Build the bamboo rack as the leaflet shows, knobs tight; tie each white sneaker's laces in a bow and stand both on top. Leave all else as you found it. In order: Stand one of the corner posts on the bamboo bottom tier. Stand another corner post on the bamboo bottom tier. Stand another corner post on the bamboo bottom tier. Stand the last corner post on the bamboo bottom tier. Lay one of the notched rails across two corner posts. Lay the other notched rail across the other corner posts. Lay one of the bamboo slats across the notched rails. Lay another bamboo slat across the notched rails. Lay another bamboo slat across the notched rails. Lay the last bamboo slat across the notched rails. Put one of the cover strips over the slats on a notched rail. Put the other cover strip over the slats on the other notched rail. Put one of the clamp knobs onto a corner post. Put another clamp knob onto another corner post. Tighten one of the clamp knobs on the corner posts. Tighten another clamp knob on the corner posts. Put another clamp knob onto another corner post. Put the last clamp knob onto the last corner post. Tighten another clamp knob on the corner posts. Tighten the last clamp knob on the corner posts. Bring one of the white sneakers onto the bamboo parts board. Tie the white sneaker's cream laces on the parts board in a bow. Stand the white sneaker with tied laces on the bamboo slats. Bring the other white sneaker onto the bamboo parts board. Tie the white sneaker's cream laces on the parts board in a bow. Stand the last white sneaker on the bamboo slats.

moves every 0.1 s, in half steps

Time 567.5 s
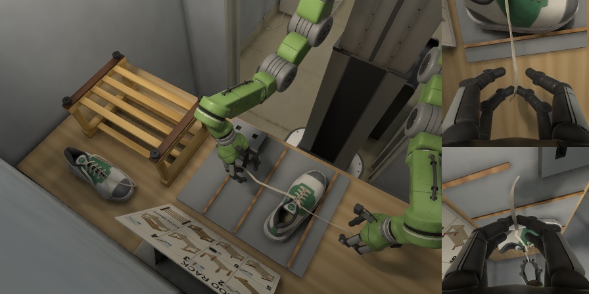C561 R508725355537590476570491571000t518495645i518507644m482525647r482476647e535692425 L581727305474595517566505575032t518524647i518476646m482493646r482507646e627678365

hold
hold
hold
hold
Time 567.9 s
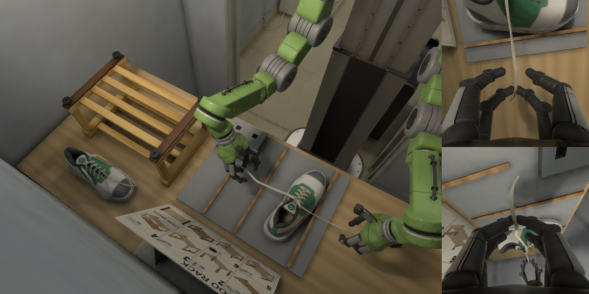C561 R508725355537590476570491571000t518495645i518507644m482525647r482476647e535692425 L581727305474595517566505575032t518524647i518476646m482493646r482507646e627678365

hold
hold
hold
hold
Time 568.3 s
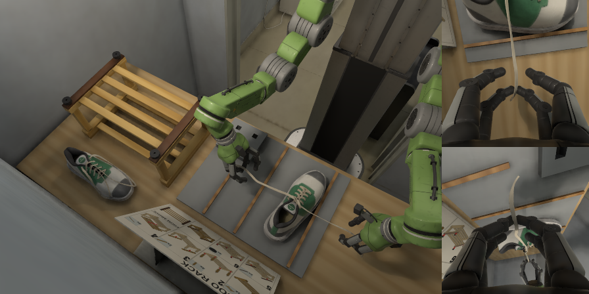C561 R508725355537590475570491571000t518495645i518507644m482525647r482476647e535692425 L581727305474595517566505575032t518524647i518476646m482493646r482507646e627678365

hold
hold
hold
hold
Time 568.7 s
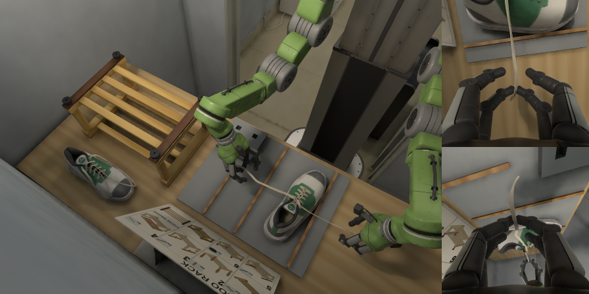C561 R508725355537590475570491571000t518495645i518507644m482525647r482476647e535692425 L581727305474595517566505575032t518524647i518476647m482493646r482507646e627678365

hold
hold
R493498508501496506500 L512496496498500496500
R486500512505492513500 L520496490497498495500
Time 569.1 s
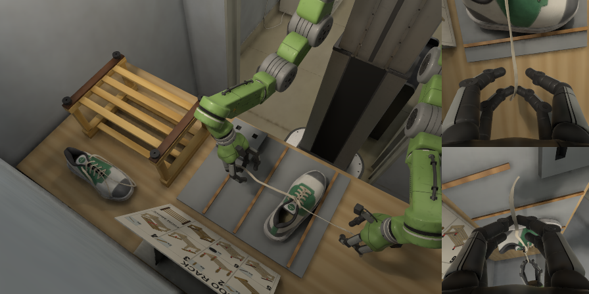C561 R508725355536590476570491571000t518495645i518507644m482525647r482476647e535692425 L581727305474595517566504575032t518524647i518476646m482493646r482507646e627678365

R482500514506490515500 L523494488497496495500
R482498514506490515500 L523496488497496495500
R481498515506492515500 L524494485497496495500
R482500514506492515500 L523496488497498495500
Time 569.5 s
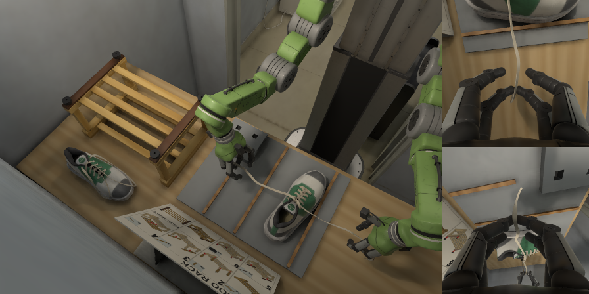C561 R503725358527595482565496576000t518495645i518507644m482525647r482476647e535691424 L587726301478597514564503577032t518524647i518476647m482493646r482507646e628677364

L514496493
R497500504502498504500 L506498499499500498500
L501498502
hold
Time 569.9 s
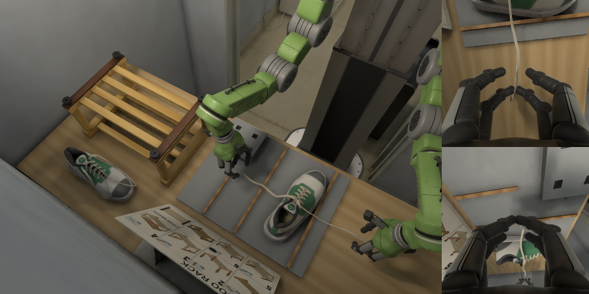C561 R502725359523596485563497577000t518495645i518507644m482525647r482476647e535691424 L588726300480597513564503577032t518524647i518476646m482493646r482507646e628677363

hold
hold
hold
hold
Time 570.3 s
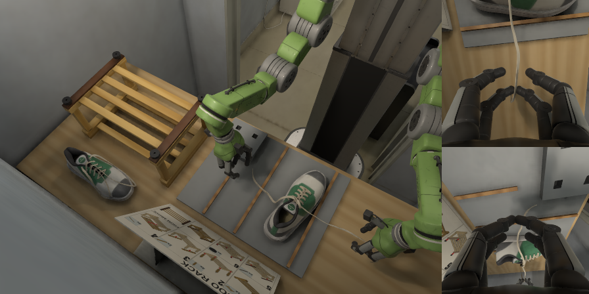C561 R502726359523596485563497577000t518495645i518507644m482525647r482476647e535691424 L588725300480597513564503577032t518524647i518476646m482493646r482507646e628677363

hold
hold
hold
hold
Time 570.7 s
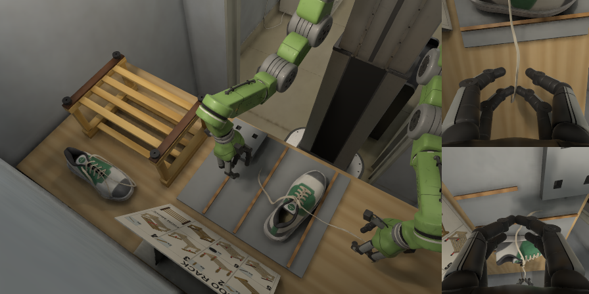C561 R502726359523596485564497577000t518495645i518507644m482525647r482476647e535691424 L588725300480597513564503577032t518524647i518476646m482493646r482507646e628677363

hold
hold
hold
hold
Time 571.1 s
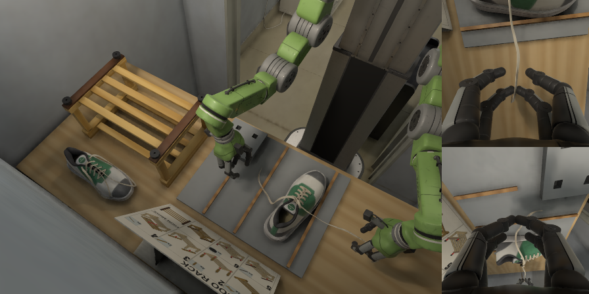C561 R502726359523596485564497577000t518495645i518507644m482525647r482476647e535691424 L588725300480597513564503577032t518524647i518476647m482493646r482507646e628677363

hold
hold
Lm500498501r500502501
hold
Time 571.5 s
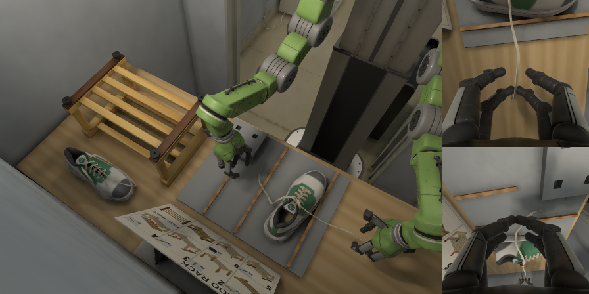C561 R502726359523596485564497577000t518495645i518507644m482525647r482476647e535691424 L588725300480597513564503577032t518524647i518476646m482493646r482508646e628677363

Lm500498501
hold
Lr500501500
hold
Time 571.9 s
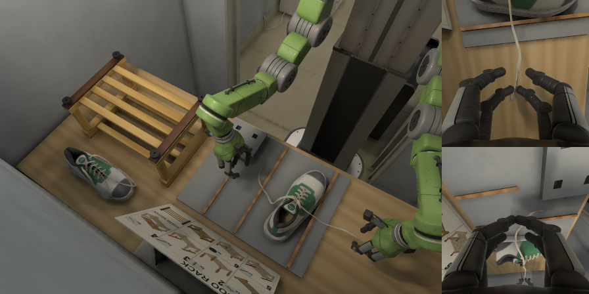C561 R502726359523596485564497577000t518495645i518507644m482525647r482476647e535691424 L588725300480597513564503577032t518524647i518476646m482491647r482509647e628677363

hold
hold
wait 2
Lm500510494r500489494
hold
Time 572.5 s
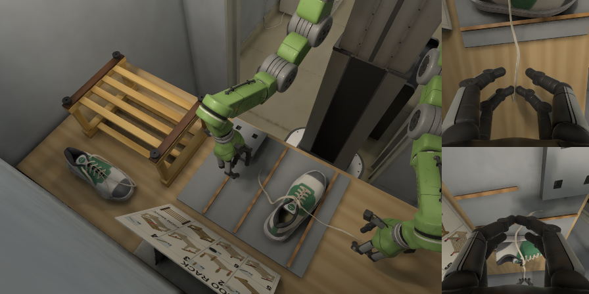C561 R502726359523596485564497577000t518495645i518507644m482525647r482476647e535691424 L588725300480597513564503577032t518524647i518476646m482493645r482507645e628677363

Lm500510494r500490494
Lm500510494r500490494
Lr500490494
Lm500511494r500489494
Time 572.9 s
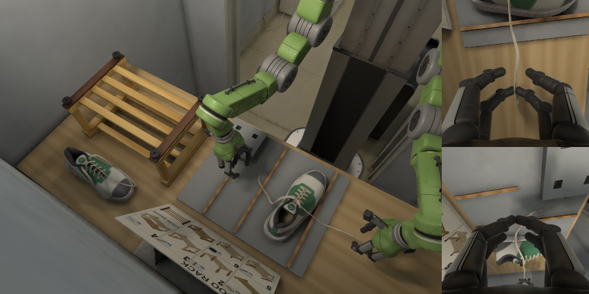C561 R502726359523596485564497577000t518495645i518507644m482525647r482476647e535691424 L588725300480597513564503577032t518524647i518476646m482494643r482507643e628677363

Lr500489494
hold
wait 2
Rt500498501i500495499m500503500r500497500
Rt500483501i500513503m500515501r500485501
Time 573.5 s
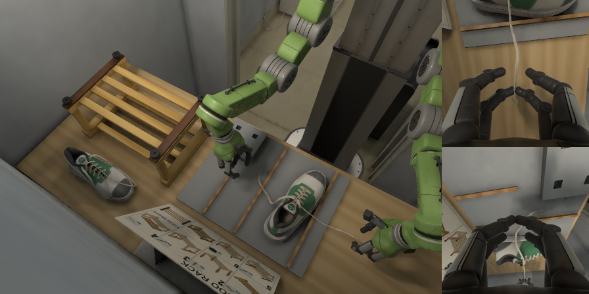C561 R502726359523596485564497577000t518494646i518506644m482525647r482475647e535691424 L588725300480597513564503577032t518524647i518476646m482494643r482506643e628677363

Rt500483501i500512502m500518502r500482502
Rt500486500i500512502m500518501r500482501
Ri500511501m500519499r500481499
Rm500519498r500481498
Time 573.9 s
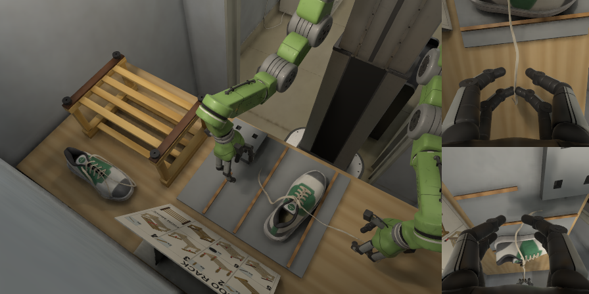C561 R502726359523596485564497577027t518476646i518519646m482546648r482454649e535691424 L588725300480597513564503577032t518524647i518476646m482494643r482506643e628677363

Rm500519497r500481497
Ri500502500m500519496r500481496
Rm500515496r500485496
Rm500511497r500488497
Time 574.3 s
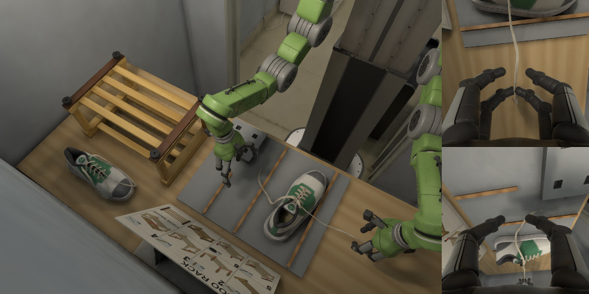C561 R502726359523596485564497577033t518476646i518524647m482569645r482431645e535691424 L588725300480597513564503577032t518524647i518476646m482494643r482506643e628677363

Rm500508498r500492498
Rm500506499r500493499
Rm500506499r500494499
R504500500m500506499r500494498
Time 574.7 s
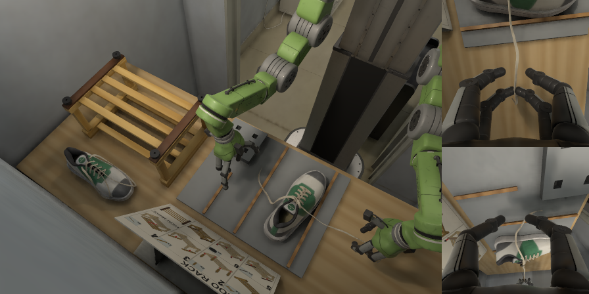C561 R502726359523596485564497577033t518476646i518524647m482577643r482422643e535691424 L588725300480597513564503577032t518524647i518476646m482494643r482506643e628677363

R517508489494500492500m500506498r500493498
R533516476485500485500m500506498r500494498
R546524467480498479500m500506497r500494497
R554528461478498475500m500506497r500494497
